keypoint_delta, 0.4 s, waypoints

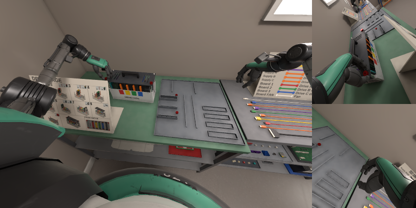R 433 336 418, 1 100 -1, 2 0 100, 28, tips 15 25 124, 24 68 125, 7 68 125, -10 40 66, -21 39 60. L -313 389 541, 0 100 1, -99 0 -13, 12, tips 15 -30 125, 25 -57 126, 6 -58 127, -10 -42 56, -22 -42 51. Base. Head 17 49. Camera 572, -1 77 64, 100 1 0

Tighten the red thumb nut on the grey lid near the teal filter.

R500500500t500500500i500499500m500500500r500500500l500500500 L501498502496500468500501529t500506499i500488499m500490499r500502504l500502504 B500500500 E500499
